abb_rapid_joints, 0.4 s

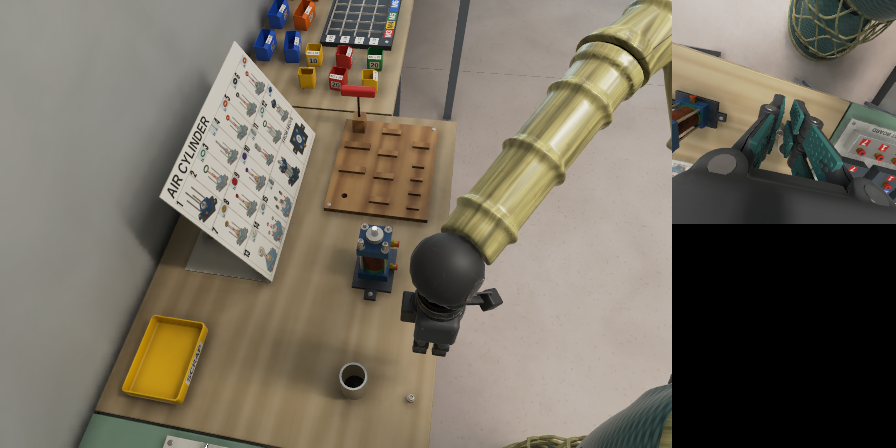R joints 147 32 63 128 -47 -72 56, 469 -28 157, 0 -1 -100, -35 94 -1, 11. Torso joints 453. Base. Camera 403 276 921, 33 -46 -83, -86 -51 -7
MoveAbsJ [146.7,32.3,63.0,127.5,-46.8,-72.1,55.7], vmax, fine, tool0;
g_MoveTo 10.7;
Set_torso [453.5];
Set_base [0.0,0.0,0.0];

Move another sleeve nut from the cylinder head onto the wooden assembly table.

MoveAbsJ [141.8,29.6,57.5,132.9,-55.3,-61.9,61.7], vmax, fine, tool0;
g_MoveTo 0.0;
Set_base [0.1,0.0,0.0];
